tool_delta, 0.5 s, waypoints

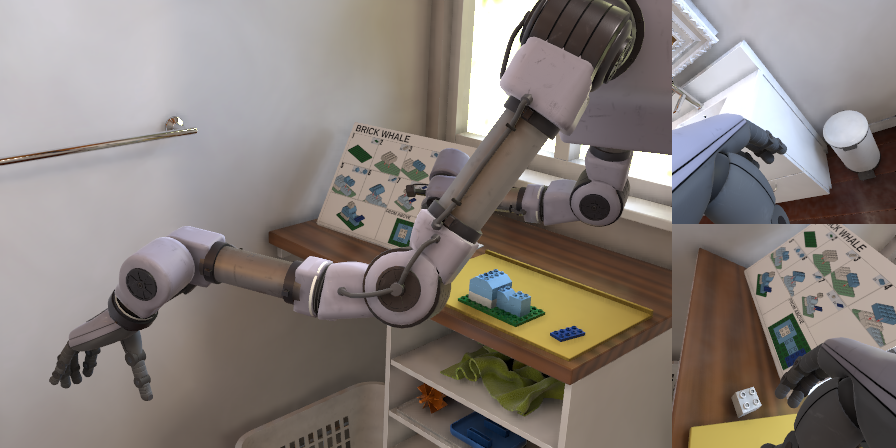R 219 654 1723, -1 100 -1, -5 1 100, 44, tips 15 18 124, 23 76 125, 5 76 125, -11 40 66, -27 38 60. L -311 605 1018, 0 100 0, 89 0 -46, 96, tips 15 12 123, 26 -105 124, 5 -106 125, -16 -106 122, -40 -102 103. Base. Camera 758, 0 34 94, 100 -1 0

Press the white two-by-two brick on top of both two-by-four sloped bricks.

R521543533500499566500t500500500i500500500m500500500r500500500l500500500 L500500500500500500500 B500500500
